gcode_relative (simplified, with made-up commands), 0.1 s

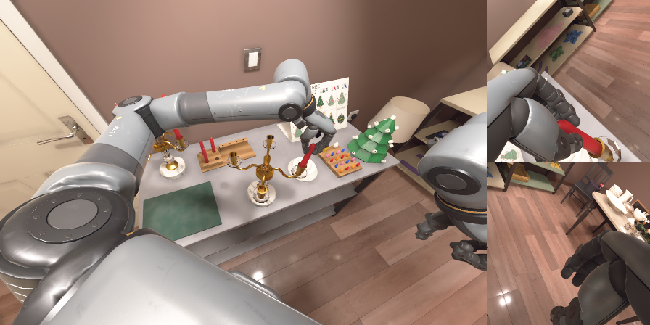R 358 -288 340, 0 -5 -100, -13 -99 5, 37, tips 16 20 123, 26 73 124, 6 74 125, -13 41 66. L 522 -13 331, -2 -1 -100, -48 88 0, 9, tips 17 -32 123, 24 -57 125, 6 -58 124, -14 -43 57. Base. Head 24 50. Camera 120 32 684, 59 27 -77, 41 -91 0

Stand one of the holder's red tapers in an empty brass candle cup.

T2 G91 G1 X0.1 Y-0.7 Z-1.7 A0.0 B0.0 C0.0 S0.0
